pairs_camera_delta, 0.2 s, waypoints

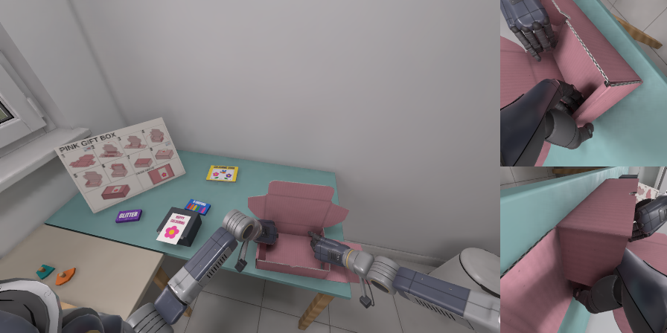R 259 286 727, 12 -2 99, -99 -2 12, 0, tips 17 38 124, 21 50 126, 4 49 124, -12 48 120, -28 89 109. L 35 262 734, -21 33 92, -97 -19 -15, 29, tips 15 -36 123, 21 -81 126, 4 -79 125, -12 -74 121, -28 -76 109. Base. Camera 1447, 0 -75 -66

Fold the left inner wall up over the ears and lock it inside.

R: position x=+5 y=+0 z=+2 rotation rx=+0.1 ry=+0.2 rz=+0.1 grip=+1 thumb thumb_x=+5 thumb_y=+30 thumb_z=-14 index index_x=-3 index_y=-20 index_z=-9 middle middle_x=+1 middle_y=-9 middle_z=-5 ring ring_x=+2 ring_y=-6 ring_z=-3 little little_x=+1 little_y=-1 little_z=+0 | L: position x=-2 y=+0 z=+0 rotation rx=+0.3 ry=-1.7 rz=+0.5 grip=-4 thumb thumb_x=+0 thumb_y=+0 thumb_z=+0 index index_x=+0 index_y=+4 index_z=+0 middle middle_x=+0 middle_y=+3 middle_z=+0 ring ring_x=-1 ring_y=+0 ring_z=+1 little little_x=+0 little_y=+0 little_z=+0 | base forward=+0 left=+0 turn_left=+0.0
